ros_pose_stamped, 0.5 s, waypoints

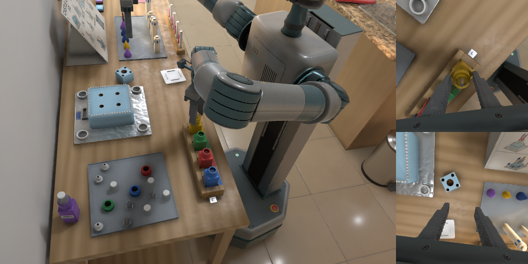R 458 -498 1068, 0 0 -100, -26 -96 0, 56. L 364 -25 966, 0 0 -100, -83 -56 0, 47. Base. Camera 768 632 1767, -35 -55 -75, -89 45 9
right_pose: {position: {x: 0.4578, y: -0.4976, z: 1.0676}, orientation: {x: 0.991, y: -0.133, z: 0.002, w: 0.000}}
right_gripper: {position: 0.0562}
left_pose: {position: {x: 0.3636, y: -0.0254, z: 0.9658}, orientation: {x: -0.883, y: 0.469, z: -0.001, w: 0.001}}
left_gripper: {position: 0.0470}
base: {forward: 0.0000, left: 0.0000, turn_left: 0.000}

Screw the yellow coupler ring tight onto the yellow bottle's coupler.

right_pose: {position: {x: 0.4578, y: -0.4976, z: 1.0674}, orientation: {x: 0.991, y: -0.133, z: 0.002, w: 0.000}}
left_pose: {position: {x: 0.3637, y: -0.0258, z: 0.9662}, orientation: {x: -0.994, y: -0.110, z: -0.001, w: -0.001}}
